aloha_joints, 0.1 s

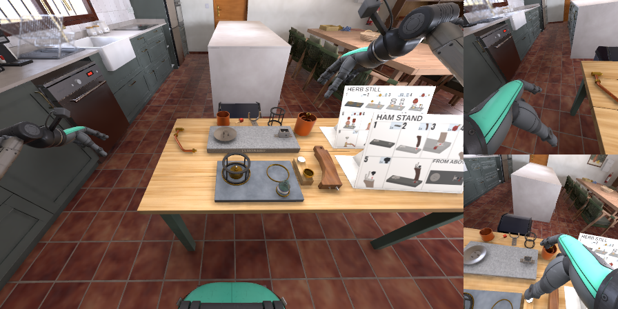R joints 80 54 -47 81 70 -73 43, 650 -301 1090, 11 40 -91, 97 -26 0, 96, tips 15 -11 123, 24 105 125, 6 106 125, -10 40 66, -21 39 59. L joints 35 53 -7 66 65 -55 21, 609 521 871, 23 -42 -88, -87 -50 1, 96, tips 15 12 123, 24 -102 126, 6 -107 125, -10 -40 66, -22 -39 59. Torso joints 239. Base. Head 0 38. Camera 141 4 1292, 70 0 -71, 0 -100 0
[0.619, 0.929, -0.124, 1.157, 1.136, -0.958, 0.364, 1.00, 0.015, 0.012, 0.123, 0.024, -0.102, 0.126, 0.006, -0.107, 0.125, -0.010, -0.040, 0.066, -0.022, -0.039, 0.059, 1.404, 0.934, -0.818, 1.414, 1.220, -1.279, 0.746, 1.00, 0.015, -0.011, 0.123, 0.024, 0.105, 0.125, 0.006, 0.106, 0.125, -0.010, 0.040, 0.066, -0.021, 0.039, 0.059, 0.239, 0.000, 0.000, 0.000, -0.001, 0.663]

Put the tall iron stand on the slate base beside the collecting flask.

[0.623, 0.928, -0.133, 1.170, 1.121, -0.961, 0.382, 1.00, 0.015, 0.012, 0.123, 0.024, -0.106, 0.124, 0.006, -0.107, 0.125, -0.010, -0.040, 0.066, -0.021, -0.039, 0.059, 1.400, 0.935, -0.815, 1.392, 1.229, -1.270, 0.726, 1.00, 0.015, -0.012, 0.123, 0.024, 0.106, 0.124, 0.006, 0.105, 0.125, -0.010, 0.040, 0.065, -0.021, 0.039, 0.059, 0.239, 0.012, -0.023, -0.030, -0.002, 0.663]
